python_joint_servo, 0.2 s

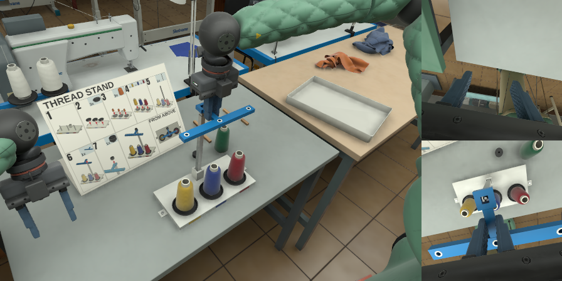R joints 129 37 -111 118 -62 80 -109, 624 -80 302, 1 -1 -100, 2 -100 1, 14. L joints 99 63 -94 114 -64 107 -125, 607 339 183, -43 0 -90, 0 -100 0, 63. Torso joints 543. Base. Camera 164 304 745, 57 -48 -67, -59 -80 8
right.servo_j([2.247, 0.650, -1.943, 2.059, -1.087, 1.398, -1.898])
right.gripper.move(0.014)
left.servo_j([1.730, 1.091, -1.639, 1.993, -1.116, 1.873, -2.184])
left.gripper.move(0.063)
torso.move(0.543)
base.move(0.000, 0.000, 0.000)

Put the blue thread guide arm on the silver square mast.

right.servo_j([2.240, 0.650, -1.946, 2.062, -1.095, 1.392, -1.894])
right.gripper.move(0.000)
